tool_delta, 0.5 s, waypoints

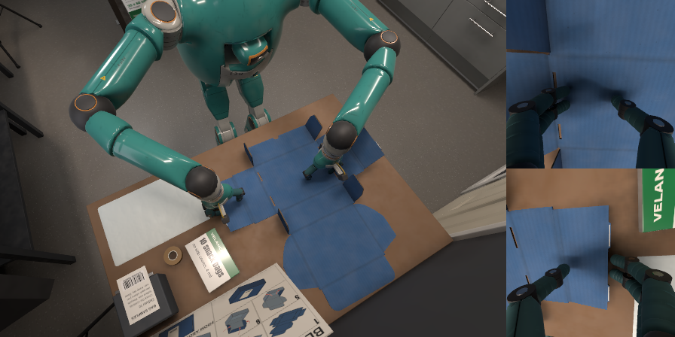R -69 786 221, 17 98 5, -89 18 -42, 59, tips 0 -39 145, 12 37 146, -12 36 146. L 231 789 331, 1 100 -1, -91 1 -41, 60, tips 0 39 145, 12 -38 146, -12 -38 146. Base. Camera 808, 1 92 40, 100 -1 0

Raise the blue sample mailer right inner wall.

R502488504500500500503i500501500m500503500 L499499519499500500501t500503501i500499500m500504502 B500500500
